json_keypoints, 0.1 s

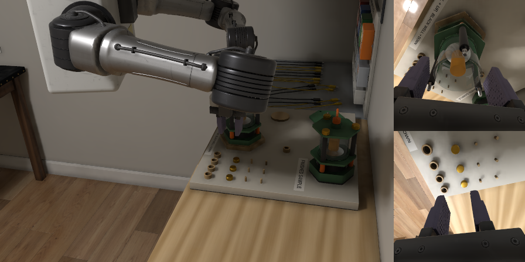R 357 -85 164, 0 0 -100, 95 -31 0, 34. L 394 96 175, 0 0 -100, 96 28 0, 84. Base. Camera 339 -1117 728, -6 87 -48, 100 4 -6
{"right": {"points": [356.5, -85.4, 284.1, 330.7, -76.7, 164.1, 382.4, -93.3, 164.0]}, "left": {"points": [393.4, 96.2, 295.0, 443.8, 110.6, 175.1, 343.9, 80.9, 174.9]}, "base": [0.0, 0.0, 0.000]}

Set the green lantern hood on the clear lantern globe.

{"right": {"points": [356.7, -85.3, 284.1, 330.9, -76.5, 164.1, 382.6, -93.2, 164.1]}, "left": {"points": [419.8, 105.7, 314.5, 452.8, 115.0, 194.6, 387.4, 95.5, 194.5]}, "base": [0.0, -0.1, 0.000]}
